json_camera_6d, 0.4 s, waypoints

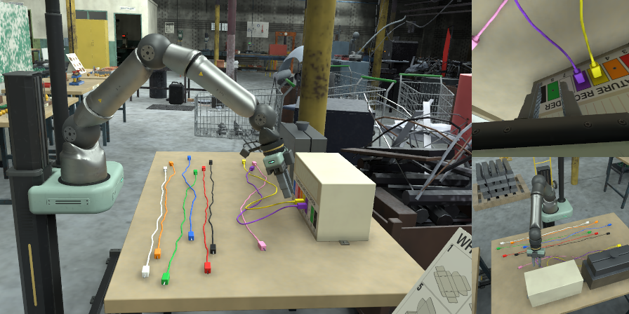R 150 99 1223, 34 93 14, 31 -25 92, 28. Base. Camera 533, 3 -96 -27
{"arm": {"position": [0.150, 0.099, 1.223], "rotation": [-0.889, 0.265, 0.374, 0.311, -0.251, 0.917], "gripper": 0.028}, "base": [0.000, 0.000, 0.000]}

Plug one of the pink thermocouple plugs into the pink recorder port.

{"arm": {"position": [0.118, 0.114, 1.172], "rotation": [-0.695, 0.185, 0.694, 0.672, -0.177, 0.720], "gripper": 0.029}, "base": [0.000, 0.001, 0.000]}
